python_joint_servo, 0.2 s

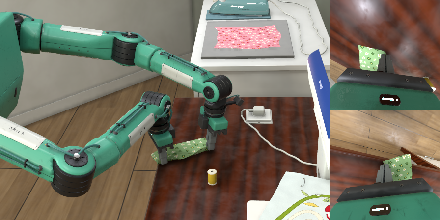R joints 67 13 -79 84 68 -85 42, 598 40 17, 3 13 -99, -45 89 10, 2. L joints 77 11 -86 47 82 -90 -117, 741 117 22, -13 4 -99, 45 -89 -10, 2. Torso joints 554. Camera 848 -1394 949, -14 88 -46, 99 13 -7
right.servo_j([1.162, 0.235, -1.376, 1.473, 1.185, -1.487, 0.727])
right.gripper.move(0.002)
left.servo_j([1.349, 0.198, -1.504, 0.828, 1.434, -1.568, -2.034])
left.gripper.move(0.002)
torso.move(0.554)

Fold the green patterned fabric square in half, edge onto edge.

right.servo_j([1.139, 0.257, -1.357, 1.521, 1.153, -1.497, 0.908])
right.gripper.move(0.001)
left.servo_j([1.355, 0.114, -1.516, 0.754, 1.413, -1.571, -2.186])
left.gripper.move(0.001)
